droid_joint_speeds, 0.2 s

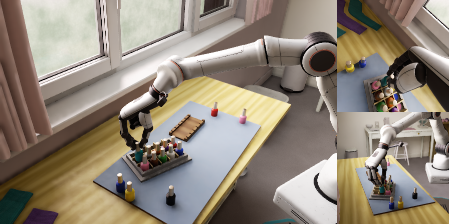R joints -44 29 82 -2 46 -17, 529 533 111, -16 0 -99, 69 71 -11, 4, tips 22 53 176, 34 80 178, 9 76 177, -14 61 79, -31 60 72. Torso joints 345. Camera -210 923 782, 69 -48 -54, -55 -83 3

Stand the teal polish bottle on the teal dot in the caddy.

[-0.07, -0.07, 0.14, -0.17, -0.21, 0.20, 1.00, 0.000, 0.000, 0.000, 0.000, 0.000, 0.000, 0.000, 0.000, 0.000, 0.000, 0.000, 0.000, 0.000, 0.000, 0.000, 0.000]
